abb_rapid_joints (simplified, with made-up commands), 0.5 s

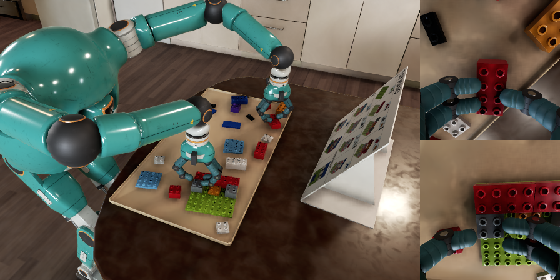R joints 128 48 -93 97 101 -76 61, 507 -44 39, -2 -1 -100, 97 23 -2, 25, tips 0 -22 129, 12 20 130, -12 20 130. L joints 126 75 -107 78 -71 72 62, 605 353 30, 0 0 -100, 79 61 0, 19, tips 0 19 130, 12 -17 131, -12 -17 131. Torso joints 327. Base. Camera 832 -648 722, -34 71 -62, 90 43 0
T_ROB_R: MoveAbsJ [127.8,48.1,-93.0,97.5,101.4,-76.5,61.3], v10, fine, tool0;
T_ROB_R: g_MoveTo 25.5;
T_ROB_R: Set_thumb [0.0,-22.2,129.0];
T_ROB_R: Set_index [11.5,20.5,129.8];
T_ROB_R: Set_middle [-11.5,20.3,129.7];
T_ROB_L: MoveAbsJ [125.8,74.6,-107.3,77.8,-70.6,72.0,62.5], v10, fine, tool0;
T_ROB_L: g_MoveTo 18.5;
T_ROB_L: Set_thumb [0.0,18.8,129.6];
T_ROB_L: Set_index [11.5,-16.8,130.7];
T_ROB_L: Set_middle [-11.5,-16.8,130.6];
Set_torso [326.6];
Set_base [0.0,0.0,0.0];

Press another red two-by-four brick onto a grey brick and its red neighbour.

T_ROB_R: MoveAbsJ [128.3,59.0,-93.7,111.2,99.9,-75.7,46.4], v150, fine, tool0;
T_ROB_R: g_MoveTo 27.2;
T_ROB_R: Set_index [11.5,21.4,130.8];
T_ROB_R: Set_middle [-11.5,21.3,130.7];
T_ROB_L: MoveAbsJ [130.0,69.9,-105.6,82.5,-70.8,74.4,67.8], v200, fine, tool0;
T_ROB_L: g_MoveTo 3.6;
T_ROB_L: Set_thumb [0.0,12.8,126.7];
T_ROB_L: Set_index [11.5,-11.9,128.8];
T_ROB_L: Set_middle [-11.5,-12.8,128.7];
Set_base [-0.1,0.1,0.0];
